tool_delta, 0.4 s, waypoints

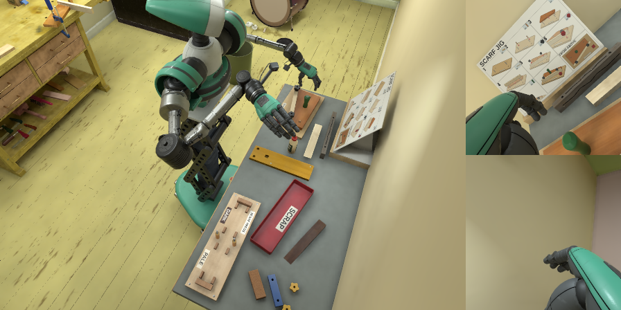R 185 765 671, 67 57 -47, -1 -63 -78, 96, tips 15 -12 123, 21 106 124, 4 106 125, -13 107 122, -28 104 102. L 409 1190 1337, 16 99 -1, -87 14 47, 67, tips 16 -7 125, 24 -90 126, 6 -88 125, -10 -40 62, -21 -40 55. Base. Camera 1375, 0 81 59, 100 0 0

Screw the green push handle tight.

R500500499501500500500t500500500r500500500 L491514455514494493517t499509500i500494500m499492500r500500503l500501503 B500501500
